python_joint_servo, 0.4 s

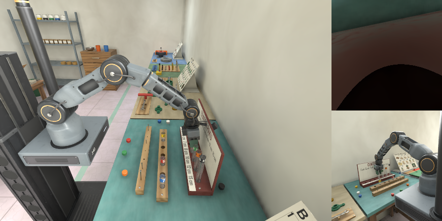R joints 1 51 74 0 45 0, 655 -10 875, 17 0 -99, -1 -100 0, 31. Torso joints 493. Base. Camera 496 -596 1388, 3 87 -50, 100 -2 2
arm.servo_j([0.018, 0.896, 1.286, 0.006, 0.787, -0.007])
arm.gripper.move(0.031)
torso.move(0.493)
base.move(0.000, 0.000, 0.000)

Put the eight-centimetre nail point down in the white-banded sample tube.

arm.servo_j([0.027, 0.794, 1.355, 0.008, 0.820, -0.017])
arm.gripper.move(0.022)
